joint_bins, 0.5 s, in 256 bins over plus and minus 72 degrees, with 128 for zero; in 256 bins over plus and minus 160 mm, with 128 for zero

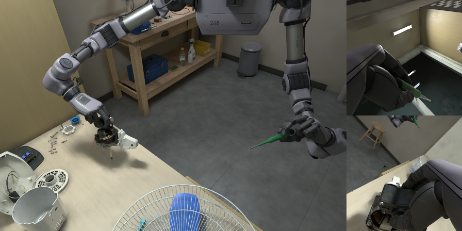R joints 5 64 86 111 -82 -80, 417 -483 213, 7 18 -98, 28 94 19, 36, tips 16 16 124, 22 66 125, 5 69 126, -12 43 55, -28 40 51. L joints 12 12 66 -49 87 53, 495 155 282, 47 -88 -12, 24 26 -93, 9, tips 15 -33 124, 21 -57 125, 5 -56 125, -12 -43 56, -28 -40 50. Torso joints 512. Base. Camera 1030 -99 797, -75 -12 -65, -13 99 -4

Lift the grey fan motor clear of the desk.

138 117 128 116 119 133 56 128 128 128 128 128 128 128 128 128 128 128 128 128 128 128 128 128 128 128 128 128 0 128 128 128 128 128 128 128 128 128 128 128 128 128 128 128 128 127 125 124
